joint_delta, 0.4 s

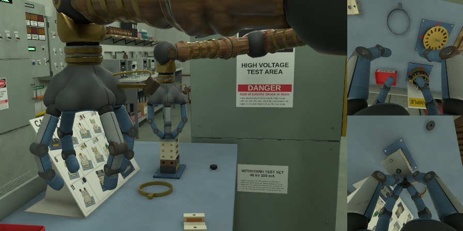R joints 34 83 -93 94 82 -87 -58, 713 -114 994, 0 0 -100, -49 87 0, 21, tips 0 -20 177, 21 -1 177, 0 20 178, -20 -1 178. L joints 87 85 -86 113 86 -96 4, 539 541 1079, 0 0 -100, -93 37 0, 99, tips 0 59 179, 60 0 179, 0 -59 179, -59 0 179. Torso joints 387. Camera 154 1022 1274, 42 -89 -17, -91 -42 -2

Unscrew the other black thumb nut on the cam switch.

R500511487501510517062485t500511494i484502491m499483491r519501489 L500499498500498501500501t500500500i500500500m500500500r500500500 T502
